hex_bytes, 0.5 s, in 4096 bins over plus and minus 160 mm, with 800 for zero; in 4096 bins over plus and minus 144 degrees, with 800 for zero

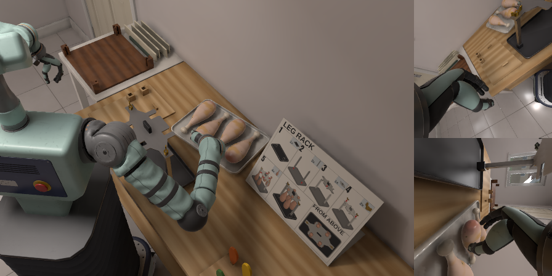R -16 1179 966, 32 75 58, -83 -8 56, 46, tips 13 10 105, 18 68 105, 4 68 105. L -570 963 1072, -24 94 -24, -67 -34 -66, 19, tips 12 -24 105, 18 -55 105, 3 -55 106. Base. Camera 1262, 0 77 64, 100 0 0

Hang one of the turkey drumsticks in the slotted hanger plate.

96363083B8207C185B6F58008008008008008008008008007FE801804800800800C5D800800800800800800800800800800800800
